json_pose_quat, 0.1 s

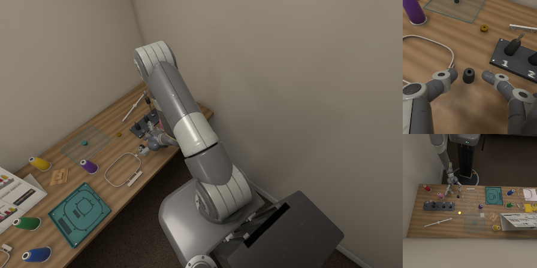R 586 93 92, 62 47 -63, 62 -79 2, 43, tips 0 -34 176, 30 124 157, 0 32 178, -30 125 157. Base. Head -36 58. Camera -4 116 981, 43 -31 -85, -59 -81 0
{"arm": {"position": [0.586, 0.093, 0.092], "rotation": [0.132, -0.851, -0.298, -0.411], "gripper": 0.043, "thumb": [0.000, -0.034, 0.176], "index": [0.030, 0.124, 0.157], "middle": [0.000, 0.032, 0.178], "ring": [-0.030, 0.125, 0.157]}, "base": [0.000, 0.000, 0.000], "head": [-0.633, 1.015]}

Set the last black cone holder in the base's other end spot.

{"arm": {"position": [0.589, 0.096, 0.082], "rotation": [0.131, -0.851, -0.298, -0.411], "thumb": [0.000, -0.035, 0.176]}}
